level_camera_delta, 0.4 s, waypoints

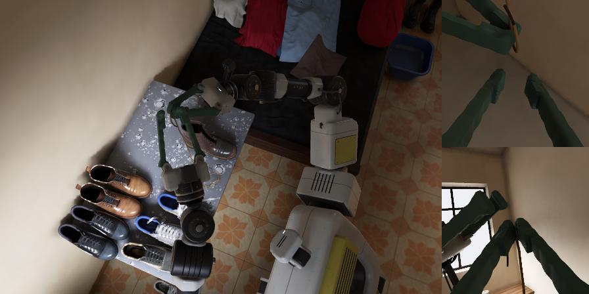R -137 691 380, -70 -47 -54, -61 0 79, 1. L -133 642 340, -21 -41 89, -92 -24 -32, 29. Camera 1540, -3 93 38, 100 4 0

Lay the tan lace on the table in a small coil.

R473517519501500499499 L512523448500500500501
